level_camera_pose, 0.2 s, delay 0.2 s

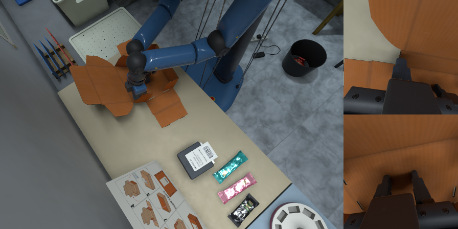R -183 843 503, 0 100 0, -48 0 88, 44. L -203 758 355, -23 96 -13, -48 0 87, 0. Base. Camera 1617, -5 94 33, 100 5 0
R454711376500600500452500588044 L449689339477596487452500587000 B500500500

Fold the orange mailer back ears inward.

R454713376500600500452500588044 L461692345468593482452500587000
